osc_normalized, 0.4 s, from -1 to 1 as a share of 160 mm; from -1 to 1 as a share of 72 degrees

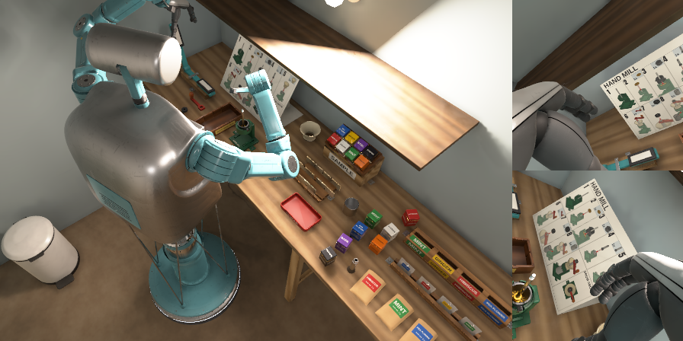R 469 -100 1092, 1 0 -100, 94 35 1, 55, tips 15 11 124, 23 82 125, 7 82 125. L 494 264 1275, 0 0 -100, -100 0 0, 96, tips 15 12 123, 21 -106 124, 4 -106 125. Base. Camera -390 -663 2069, 49 33 -81, 56 -83 -1

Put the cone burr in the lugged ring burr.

[0.000, -0.038, -0.016, 0.000, 0.001, -0.016, 0.03, -0.001, 0.041, 0.000, 0.000, -0.032, 0.000, 0.000, -0.028, 0.001, 0.000, 0.000, 0.000, 0.000, 0.000, 0.000, -1.00, 0.000, 0.000, 0.000, 0.000, 0.000, 0.000, 0.000, 0.000, 0.000, 0.000, 0.000, 0.000]
